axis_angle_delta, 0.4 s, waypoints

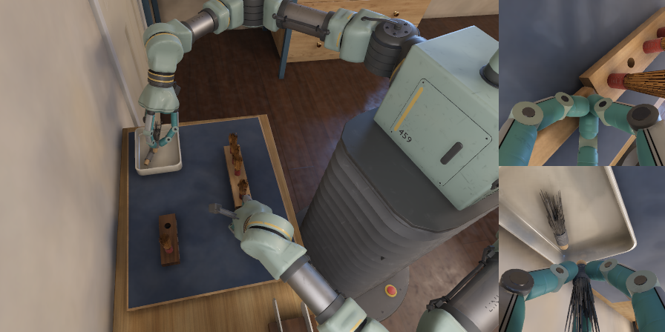R 577 -370 91, 34 34 -88, -32 92 23, 11, tips 0 -13 146, 11 6 146, -13 7 146. L 448 -104 39, -14 -57 -81, -23 -78 58, 3, tips 0 13 147, 7 3 141, -7 4 141. Base. Camera 627 188 756, -29 -48 -83, -89 45 5

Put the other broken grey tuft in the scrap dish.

right position: 0.3 -0.5 -0.1; rotation: 0.68 -0.73 -0.07 1.2; gripper: 0.0; thumb: 0.0 1.5 -0.8; index: -2.1 -1.1 -1.4; middle: 2.1 -1.1 -1.4
left position: -0.2 0.0 -1.3; rotation: 0.84 0.55 0.02 0.9; gripper: 0.1; thumb: 0.0 -0.4 -0.2; index: -0.1 -1.0 0.3; middle: 0.2 -1.0 0.3
base: 0.0 0.0 0.0
